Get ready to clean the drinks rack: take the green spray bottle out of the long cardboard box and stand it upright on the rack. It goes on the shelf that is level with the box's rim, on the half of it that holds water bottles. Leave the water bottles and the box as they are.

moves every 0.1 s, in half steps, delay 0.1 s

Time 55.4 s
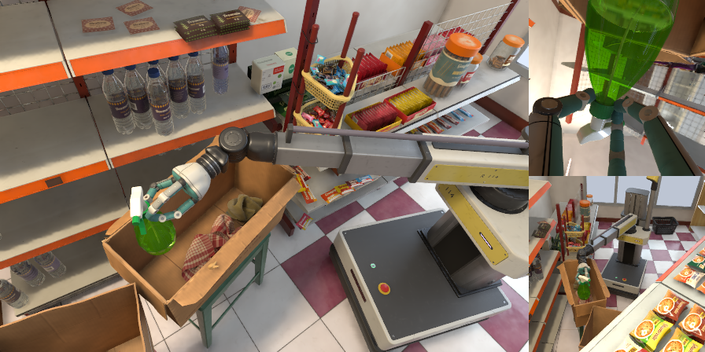C552 R448657343432521430566475429018t500460646i503501645m494504646e516644386

R500470500e499466498
hold
hold
hold
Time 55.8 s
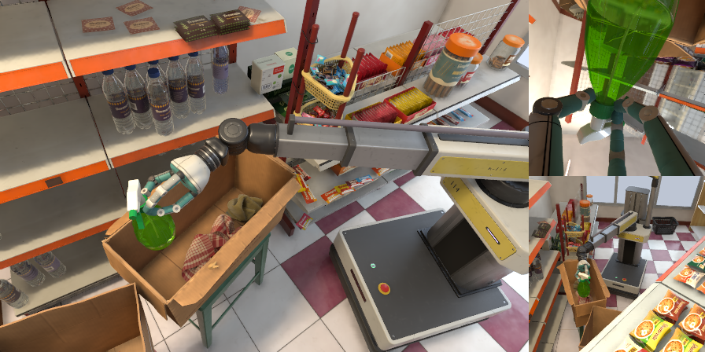C552 R448654343432522430566475429018t500460646i503501645m494504646e515640386

hold
hold
hold
hold
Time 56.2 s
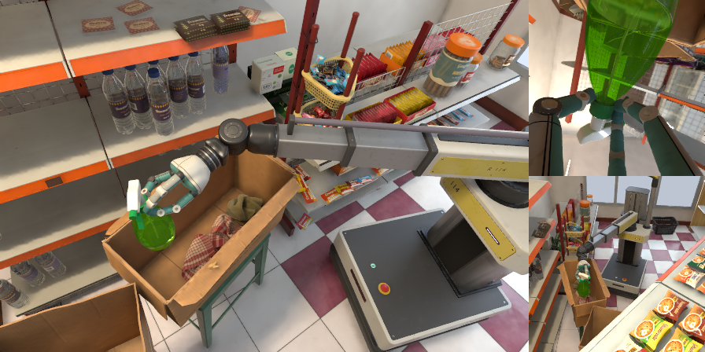C552 R448654343432522430566475429018t500460646i503501645m494504646e515640386

R517498503504508503500
R534500506507516506500
R552498511508524507500
R558498519511530508500
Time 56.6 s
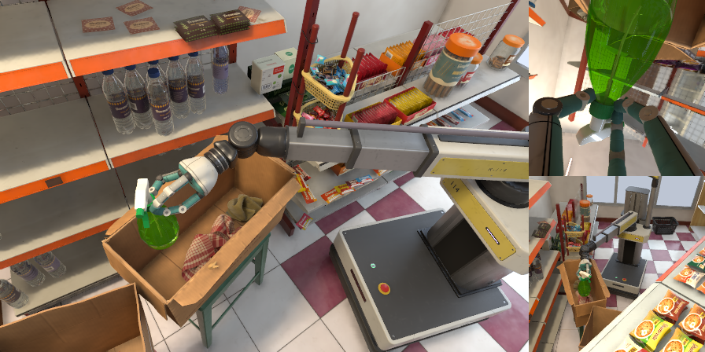C552 R453654344427522436561479423018t500460646i503501645m494504646e521640384

R567494526511532510500
R573492532512534512500
R576488544510534511500
R578486552510534511500
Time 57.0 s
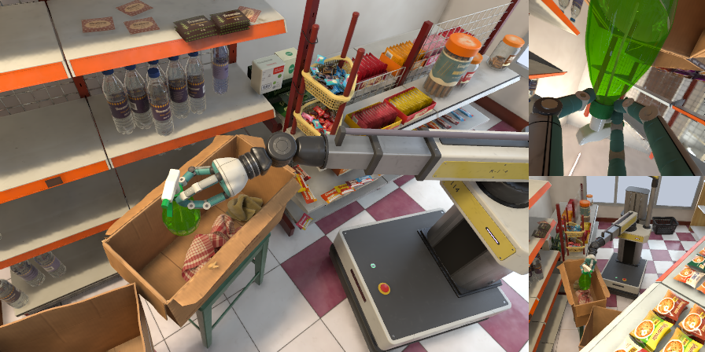C552 R466653350412520457542490410018t500460646i503501645m494504646e543640379

R576484561508534512500
R573484569507534510500
R568484578504530509500
R564484583504528509500
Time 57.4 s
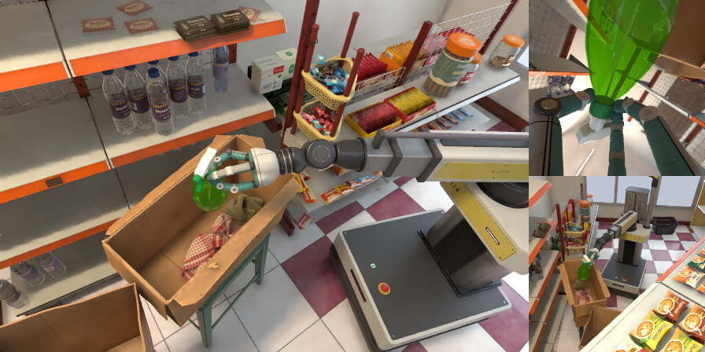C552 R482649364403515480520497402018t500460646i503501645m494504646e565640378

R559484587503526507500
R554486590501524506500
R547486595501524506500
R544488597498522505500
